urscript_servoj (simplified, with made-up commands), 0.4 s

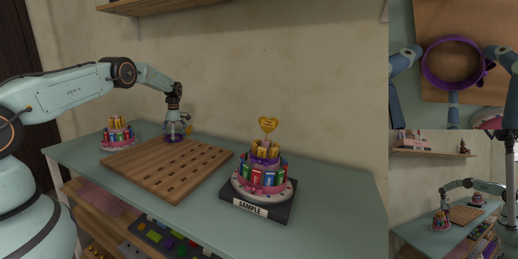R joints -6 66 41 0 68 -148, 683 69 896, -1 0 -100, -90 44 1, 96, tips 0 -56 146, 48 28 146, -49 28 147. Torso joints 311. Base. Camera -73 -555 1286, 79 51 -34, 55 -84 0
servoj([-0.0978, 1.1552, 0.7207, -0.0061, 1.1898, -2.5830])
rq_move(83)
set_thumb([0.000, -0.056, 0.146])
set_index([0.048, 0.028, 0.146])
set_middle([-0.049, 0.028, 0.147])
set_torso([0.311])
set_base([0.000, 0.000, 0.0000])

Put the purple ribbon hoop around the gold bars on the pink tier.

servoj([-0.0982, 1.1572, 0.7254, -0.0063, 1.1819, -2.5828])
rq_move(125)
set_thumb([0.000, -0.047, 0.146])
set_index([0.033, 0.018, 0.145])
set_middle([-0.034, 0.020, 0.146])
